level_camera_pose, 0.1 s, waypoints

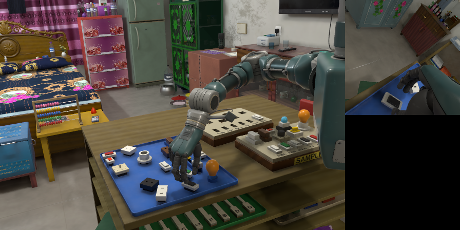R 22 473 818, 0 100 0, -64 0 -77, 37, tips 14 21 124, 24 73 125, 7 73 125, -10 40 66, -22 39 59. Base. Camera 528, -2 33 94, 100 6 0
R506618455500600500436500423037t500500500i500500500m500500500r500500500l500500500 B500500500

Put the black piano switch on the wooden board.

R506623455500600500436500424037l500500499 B500500501
